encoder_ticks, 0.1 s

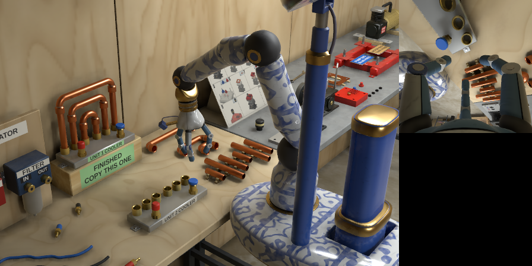R joints -58 16 -53 117 15 62 57, 392 74 132, -14 0 -99, 49 -87 -7, 62, tips 0 -39 147, 34 19 147, -34 20 147. Torso joints 522. Base. Camera -668 1296 1053, 57 -67 -47, -76 -65 0
1389,2225,1445,3381,2215,2758,2701,62,0,-39,147,34,19,147,-34,20,147,522,0,0,2048

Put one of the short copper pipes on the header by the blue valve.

1391,2225,1444,3380,2216,2759,2700,62,0,-40,147,34,19,147,-34,19,147,522,-2,-23,2048
